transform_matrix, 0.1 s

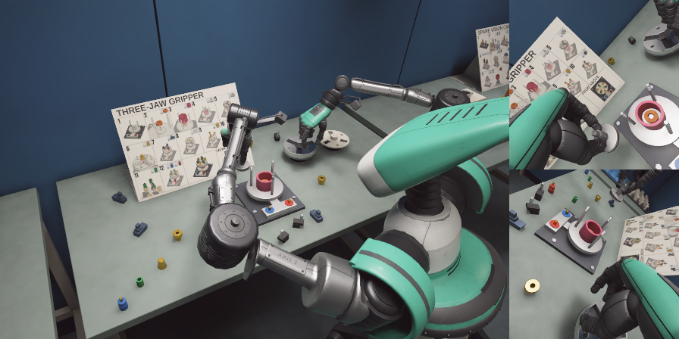R 519 -280 113, -1 0 -100, 38 92 0, 21, tips 15 22 124, 15 71 125, 6 43 74, -10 40 66, -21 39 59. L 581 12 187, -2 0 -100, -79 61 1, 3, tips 16 -33 124, 17 -56 126, 6 -45 63, -10 -43 56, -22 -42 51. Base. Camera -3 677 840, 49 -61 -62, -77 -64 2
right matrix: -0.924 0.381 -0.006 0.519 0.381 0.924 -0.003 -0.280 0.004 -0.005 -1.000 0.113; gripper: 0.021; thumb: 0.015 0.022 0.124; index: 0.015 0.071 0.125; middle: 0.006 0.043 0.074; ring: -0.010 0.040 0.066; little: -0.021 0.039 0.059
left matrix: -0.614 -0.789 -0.016 0.581 -0.789 0.614 0.002 0.012 0.008 0.014 -1.000 0.187; gripper: 0.003; thumb: 0.016 -0.033 0.124; index: 0.017 -0.056 0.126; middle: 0.006 -0.045 0.063; ring: -0.010 -0.043 0.056; little: -0.022 -0.042 0.051
base: 0.000 0.000 0.000

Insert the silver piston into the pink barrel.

right matrix: -0.924 0.381 -0.005 0.519 0.381 0.924 -0.002 -0.280 0.004 -0.004 -1.000 0.113
left matrix: -0.668 -0.744 -0.016 0.563 -0.744 0.668 0.003 -0.040 0.008 0.014 -1.000 0.180; gripper: 0.000; thumb: 0.018 -0.049 0.119; index: 0.018 -0.042 0.120; ring: -0.010 -0.043 0.055; little: -0.021 -0.042 0.051
